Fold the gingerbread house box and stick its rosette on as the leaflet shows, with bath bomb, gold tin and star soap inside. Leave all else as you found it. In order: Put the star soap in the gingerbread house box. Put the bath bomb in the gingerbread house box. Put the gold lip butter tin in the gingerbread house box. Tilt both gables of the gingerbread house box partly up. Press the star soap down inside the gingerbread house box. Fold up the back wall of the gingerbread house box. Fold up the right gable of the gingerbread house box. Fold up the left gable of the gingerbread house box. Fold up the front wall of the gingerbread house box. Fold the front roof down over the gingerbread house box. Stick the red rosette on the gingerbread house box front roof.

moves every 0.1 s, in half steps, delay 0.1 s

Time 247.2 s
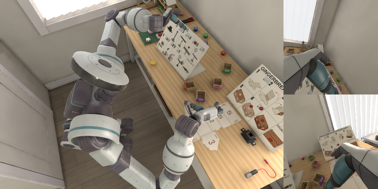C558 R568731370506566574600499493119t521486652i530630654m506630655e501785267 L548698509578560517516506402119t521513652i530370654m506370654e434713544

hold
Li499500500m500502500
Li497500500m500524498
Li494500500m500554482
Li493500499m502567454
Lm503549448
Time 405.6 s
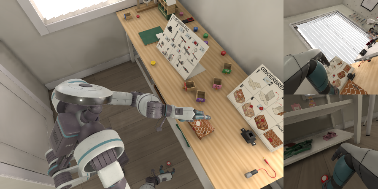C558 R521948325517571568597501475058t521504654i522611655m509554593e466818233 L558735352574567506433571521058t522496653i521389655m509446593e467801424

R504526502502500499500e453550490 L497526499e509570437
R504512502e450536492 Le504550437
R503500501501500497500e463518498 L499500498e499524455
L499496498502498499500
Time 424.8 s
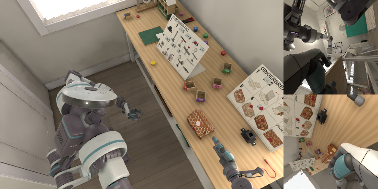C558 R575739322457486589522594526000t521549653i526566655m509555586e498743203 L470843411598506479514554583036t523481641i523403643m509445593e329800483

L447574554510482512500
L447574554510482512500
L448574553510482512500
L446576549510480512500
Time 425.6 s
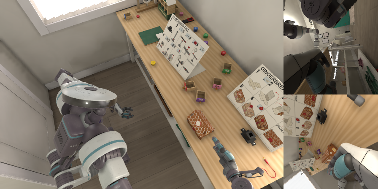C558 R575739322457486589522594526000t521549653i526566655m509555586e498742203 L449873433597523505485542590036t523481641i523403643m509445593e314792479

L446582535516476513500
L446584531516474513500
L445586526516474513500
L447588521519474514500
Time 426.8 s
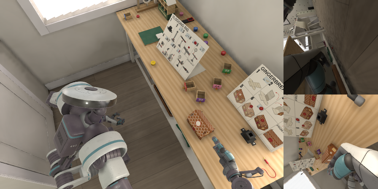C558 R575739322457486589522594526000t521549653i526566655m509555586e498743203 L412931450568534566432493573036t523481641i523403643m509445593e296813435

L467556507512482511500e508532435
L484530505507490507500
hold
L500500500
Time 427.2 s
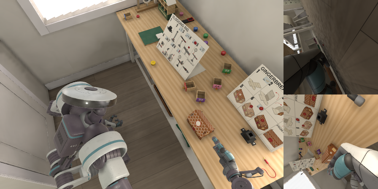C558 R575739322457486589522594526000t521549653i526566655m509555586e498742203 L404943452557531576425481564036t523481641i523403643m509445593e298820421

hold
R496500498t500502499i500499499 L502500499
R479500485499502498500t500490501i499510502m500499501 L512498492494504502500
R459504470497506495500t500468502i497531503m500499505 L525496484488508500500
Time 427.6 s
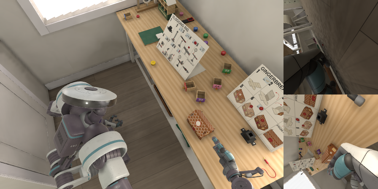C558 R575739321457486589522594526000t521549653i526566655m509555586e497743203 L404943452556531576425481563036t523481641i523403643m509445593e298820421

R436512449495510492500t501458501i497541501m500500507 L538494478481512500500
R422522436493512490500t500463499i498530498 L547494474475514502500
R422538432493514490500t500480498i499520496e389586470 L551496479471516502500
R430552433492516488500i499509498e384576476 L551498479468518502500
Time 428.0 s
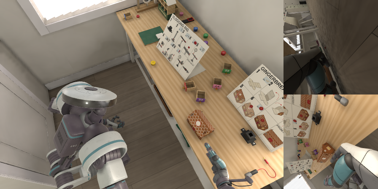C558 R566741314462490592528594522040t521516655i523599658m509554591e483756197 L410943448561539569429487569036t523481641i523403643m509445593e300819430

R440566437491516487500e384570483 L547498484468518502500
R447576441491516487500e386564491 L545500485471518502500
R456588447491514487500 L543500486471518502500
R464592452490514485500t500501501i500499500 L542498487472518501500
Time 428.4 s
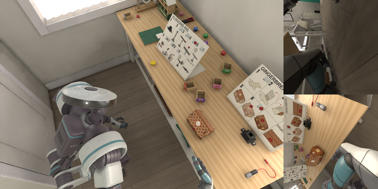C558 R551755299474499597539591511059t521503653i522613655m509555593e458772193 L421943443568555550439504579036t523481641i523403643m509445593e308817448

R471596459488514486500 L539498487474516500500
R476600463490516488500 L538500485475514502500
R480602465491516487500 L538498482475514502500
R484602468491514487500 L538496482477514501500
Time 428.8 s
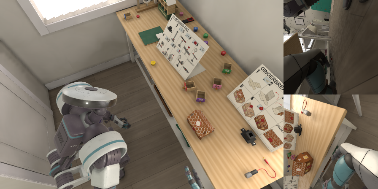C558 R545776290486508599549587500058t521504654i522612655m509555593e437782194 L430943439571563531447518583036t523481641i523403643m509445593e320817462

R484604472490514488500 L537496480478512500500
R486606475490514488500 L536496479479512501500
R487606477491514487500 L536494474479512501500
R491606479491514487500 L537494473481510500500
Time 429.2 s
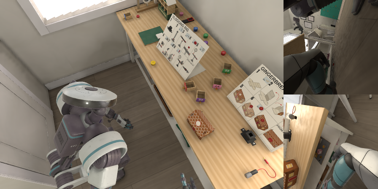C558 R542798283497515599557582489058t521504654i522612655m509555593e419790199 L437943434573567515454532583036t523481641i523403643m509445593e331818469

R492608481490516488500 L536494472481510500500
R494608483490516488500 L538492470481510500500e552510514
R494608483488514486500 L540492469481510500500e553510511
R495608484488514486500 L539492468481508500500e549514506
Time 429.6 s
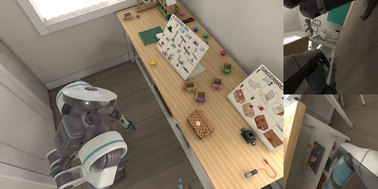C558 R541821279509521597563575478058t521505654i522612655m509555593e406798206 L445941427573568500460543581036t523481641i523403643m509445593e340820472

R496608486490516488500 L539492465481508500500
R495608489490516488500 L541490464481508500500
R494608487488514486500 L540490462481510500500
R495608489488514486500 L540490459482508502500
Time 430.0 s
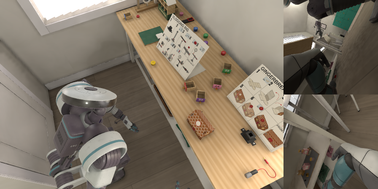C558 R540842277519526595566568468058t521504654i522612655m509555593e397807216 L452940420573567488464552577036t523481641i523403643m509445593e350823473

R495610489487516487500 L542488458484508501500
R496610491487516487500 L544488457484508501500
R497608492488516486500 L543488455481508500500
R497608492488516486500 L544486454481508500500
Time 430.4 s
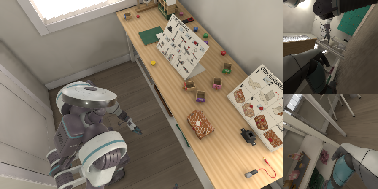C558 R539868274533532589569556455058t521505654i522612655m509555593e390816228 L462937410571565474469563571036t523481641i523403643m509445593e359826471

R496610493486518485500e486542562 L545486452481508500500
R497610495486518485500e499526534 L548484449481508500500
R495612496486518485500e506522524 L549484447482508502500
R496610493485518484500e514526525 L550484446481508503500
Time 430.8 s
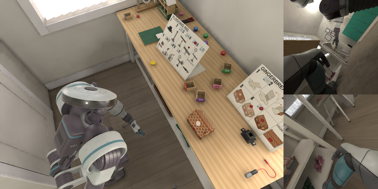C558 R539891272546535581569544442058t521505654i522612655m509555593e388824238 L472934400570560461473572563036t523481641i523403643m509445593e369830468

R495610496485520484500e524524515 L554482443479508501500
R495612496482522483500e542522502 L555482442479508501500
R495612496479522483500e545534521 L558480438478508503500
R495610496479524483500e539552553 L561480436476508504500
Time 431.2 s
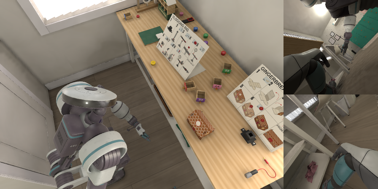C558 R539912271559537572565531431058t521505654i522612655m509555593e395827238 L481930389567556450475580555036t523481641i523403643m509445593e381835463

R494600499479526483500 L561480439476510504500
R494590502479526483500e535558580 L557482444478510503500e571516456
R495566503483522485500e532546567 L550484456482506502500e560512463
R498544501486518490500e523534554 L536490467487504502500
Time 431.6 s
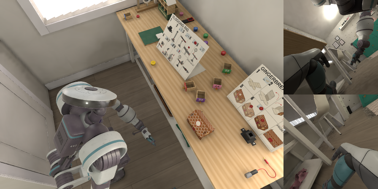C558 R538936270576537553554508416058t521505654i522612655m509555593e403838249 L495926374561546436476588541036t523481641i523403643m509445593e396839454

R500522500491510494500e510520534 L518494484
Re503508515 L507498496498500501500
hold
hold
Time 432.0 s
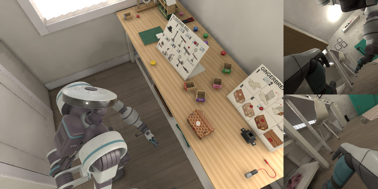C558 R538942270582536544547500412058t521505654i522612655m509555593e407842257 L500924369560543432476590536036t523481641i523403643m509445593e402841450

hold
B501502500
B503506500
B505510500
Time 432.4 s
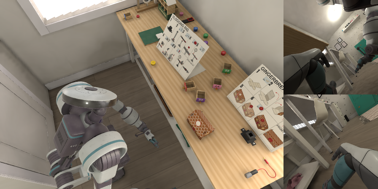C558 R538942271582536544547500412058t521505654i522612655m509555593e407842257 L500924370560543432476590536036t523481641i523403643m509445593e401841450

L498500501 B506515501
B508519501
B510523501
B512526500
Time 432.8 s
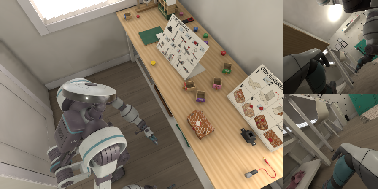C558 R537942278582536544547500412058t521505654i522612655m509555593e406842263 L499924377560543432476590536036t523481641i523403643m509445593e400840457

B513529501
B514531501
B515534501
B516536501
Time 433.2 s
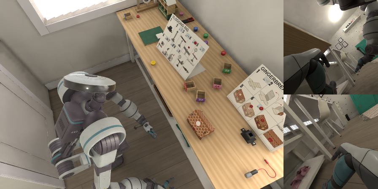C558 R535942290582536544548500412058t521505654i522612655m509555593e404842276 L497924389560543432476590536036t523481641i523403643m509445593e398840470

B517538501
B518539501
B518539501
B518539501
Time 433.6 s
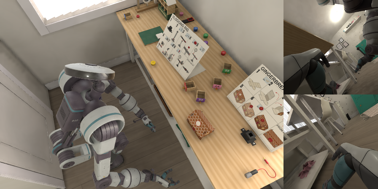C558 R533942310582536545548500412058t521505654i522612655m509555593e402842294 L494924409560543433476590536036t523481641i523403643m509445593e395840487

B517539501
B517538501
B516537501
B516535501
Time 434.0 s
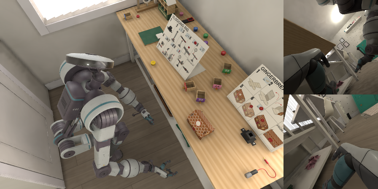C558 R531942328582536545548500412058t521505654i522612655m509555593e400842311 L492924427560543433476590536036t523481641i523403643m509445593e393840505

B515533501
B513530501
B512527501
B510523501
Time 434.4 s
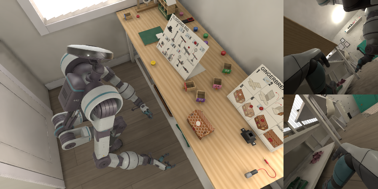C558 R529942343582536545548500412058t521505654i522612655m509555593e398842327 L489924442560543433476590535036t523481641i523403643m509445593e390840520

B509520501
B507516500
B506512500
B504507500
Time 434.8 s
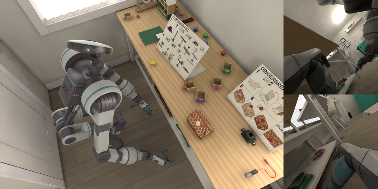C558 R528942351582536545548500413058t521505654i522612655m509555593e397842336 L488924450561543433476590535036t523481641i523403643m509445593e388840529

hold
hold
hold
hold
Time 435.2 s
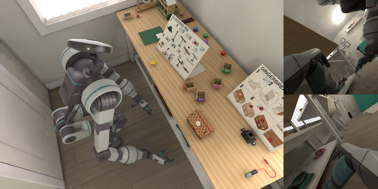C558 R528942353582536545549500413058t521505654i522612655m509555593e396842338 L488924452561543433476590536036t523481641i523403643m509445593e388840532

hold
R500504500 L500504500e493508497
R499516498e495516510 L499516498e481526489
R496532498e489534517 L496534498e469550485
R496546498e492546517 L496548498498500501500e470564484
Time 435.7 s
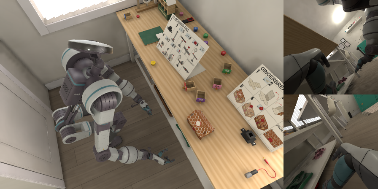C558 R527944353581536545549500413058t521505654i522612655m509555593e396844339 L488926452560543433476590536036t523481641i523403643m509445593e387843530

R499556498500500500500e499552517 L497558499e475568480
R501552502e503550515 L500552500e481564486
R501546502e499546510 L500546500e481558493
R503542501e499544510 L501542502e483556497
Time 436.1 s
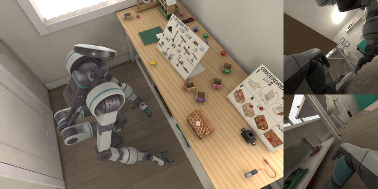C558 R527955353581537545549500413058t521505654i522612655m509555593e396854342 L488938452560543433475590535036t523481641i523403643m509445593e382857526

R503542501e498544511 L501542502e484554494
R501540502e498542511 L503538501e482552495
R501532502e492540510 L503530501e480550499
R501520502e489532509 L501520502e477540498
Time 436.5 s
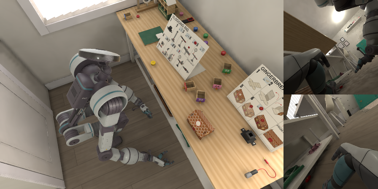C558 R527964353581537545549500413058t521505654i522612655m509555593e396863344 L488946452560543433475590535036t523481641i523403643m509445593e378868525

R503506501e493516507 Le485520495
L501500502502500499500
R500500500
hold
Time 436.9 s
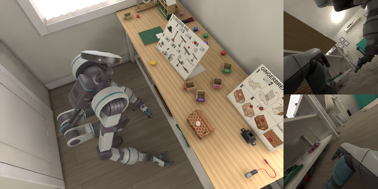C558 R528965353581536545549500413058t521505654i522612655m509555593e394867346 L488948452560543433476590536036t523481641i523403643m509445593e375873525

hold
Le505498504
L502500499e518492520
Le528484532
Le534482537
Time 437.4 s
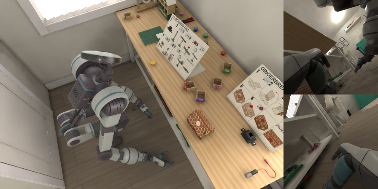C558 R528965353581536545549500413058t521505654i522612655m509555593e394867346 L488948452560543433476590536036t523481641i523403643m509445593e377872527

L498500501e535480535
Le538480533
Le541480530
Le542482528
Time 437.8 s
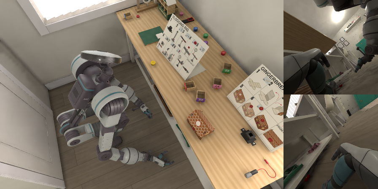C558 R528965353581537545549500413058t521505654i522612655m509555593e394867346 L488948452560543433475590536036t523481641i523403643m509445593e384868534

Le542480525
Le544480524
L503498501e547480522
Rt501499500 L502498499501500497500e544482517
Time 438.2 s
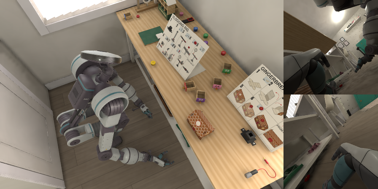C558 R528965353581537545549500413058t521505654i522612655m509555593e394867346 L488948452561543433475590536036t523481641i523403643m509445593e393864540

R505502504t501502500i500497500 L509494492503498493500e523494502
R511504510500502500500 L518490481506494487500
R519504514i500496500 L530482469510492479500
R523506516502502499500t500502500i500497500 L537478462515490471500
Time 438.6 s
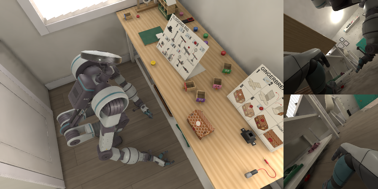C558 R529966354582536545548500412056t522506654i522610655m509555593e395868347 L490946450564541435479591537036t523481641i523403643m509445593e398863540

R525508517t500502500 L542474458515488469500
R525508520499502498500t500503500 L540476455515488469500
R525506520499504498500t500505500i500495500m500500499 L541476457515488469500
R524508518t500499500i500500499m499500500 L543476455515488469500e515516461
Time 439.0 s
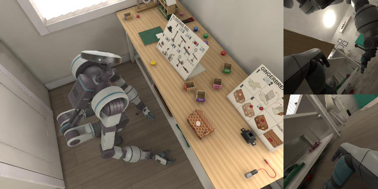C558 R534967358582535544547500412052t522508654i522607655m509555593e399870351 L499941442577533444495589546036t523481641i523403643m509445593e398866534

R526506519502502499500t500499500i500501500 L541476457515488469500e520514461
R525508517t500499500m500500501 L544474457515488469500
R526508519500502500500 L544476457515488469500
R526508519500504500500 L544476457514488470500
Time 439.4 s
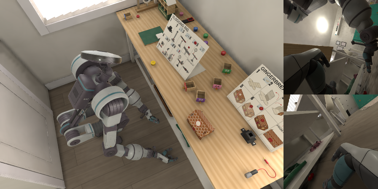C558 R538968361583535543546500411052t522508654i522606655m508555593e404873355 L507936435586521453509583555036t523481641i523403643m509445593e402869525

R525506520 L541476457514488470500
R523508516500502500500 L540478459514488470500
R523506516500502500500 L539478460515488471500
R521506515 L538480463513490472500e532502458
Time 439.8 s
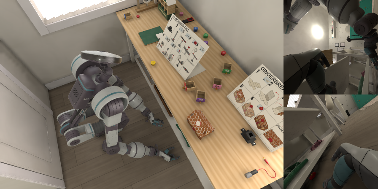C558 R544970366584534541544500410051t522509654i522607655m509555593e408875360 L518930425593503463524572566036t523481641i523403643m509445593e407872514

R518506512 L536482467511490476500e533500459
R515508509 L534484468510492479500
R513506508 L529484471511492481500
R510506505500502500500 L527486475510492482500
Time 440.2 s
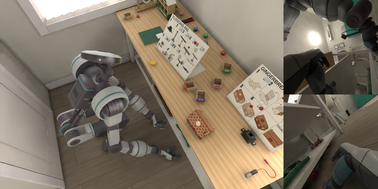C558 R548972368585534541544500410051t522509654i522607655m509555593e412877362 L526925418594488469531561573036t523481641i523403643m509445593e413872505

R510504505 L525488476508492483500
R509506503 L525488476508494483500
R507506503 L521490481507496486500
R504504502 L516490487505496490500e523492485
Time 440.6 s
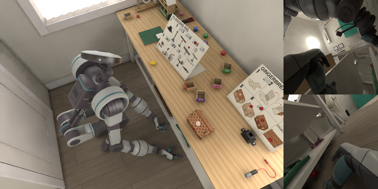C558 R550973369585534540543500410051t522509654i522607655m509555593e415878364 L531922413594477473535551579036t523481641i523403643m509445593e418872497

R504502502 L507496493e514494496
R503500501
L500502500
hold
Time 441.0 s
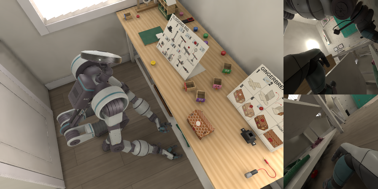C558 R551973370585534540543500410051t522509654i522607655m509555593e416878364 L533921411593474474536547581036t523481641i523403643m509445593e422871495

hold
hold
R492486495494494499500
R484470494487488502500
R475458488479484501500
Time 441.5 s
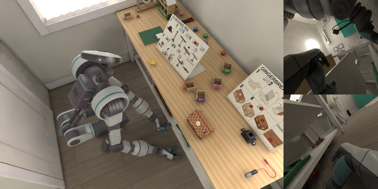C558 R550971369584535542545497411051t522509654i522607655m509555593e415878363 L533921412593474474536547580036t523481641i523403643m509445593e422871495

R471452488475480502500
R472462487472476501500
R477474491471474500500
R481486493471474500500
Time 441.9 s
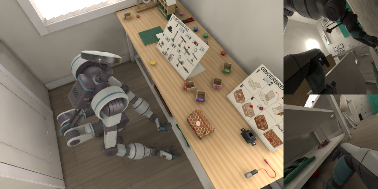C558 R545964367578544545556485419051t522509654i522607655m509555593e404873355 L533920411593474474536547580036t523481641i523403643m509445593e422871495

R478492493471474502500
R480492491469474501500
R481492493469474501500
R482492495471476502500
